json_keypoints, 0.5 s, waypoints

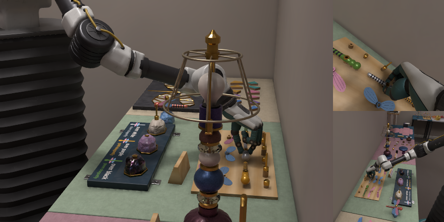R 356 -654 34, 0 0 -100, 71 -70 0, 1, tips 15 35 124, 16 58 126, 7 43 73, -10 41 65, -21 39 58. Base. Camera -507 -1513 526, 55 78 -30, 82 -57 0
{"arm": {"points": [356.4, -654.9, 153.6, 348.7, -647.0, 33.6, 363.7, -661.8, 33.5], "thumb": [15.2, 34.7, 124.4], "index": [15.8, 58.3, 125.7], "middle": [6.7, 43.3, 73.0], "ring": [-9.7, 40.5, 64.7], "little": [-21.2, 39.4, 58.4]}, "base": [0.0, 0.0, 0.000]}

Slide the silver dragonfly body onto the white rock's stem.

{"arm": {"points": [357.0, -653.6, 154.3, 348.8, -647.1, 34.4, 363.4, -661.2, 34.3], "thumb": [16.2, 49.3, 119.5], "index": [17.7, 43.2, 119.7], "middle": [6.7, 43.4, 67.2], "ring": [-9.7, 40.5, 59.4], "little": [-20.9, 40.1, 54.2]}, "base": [-0.8, -0.3, 0.001]}
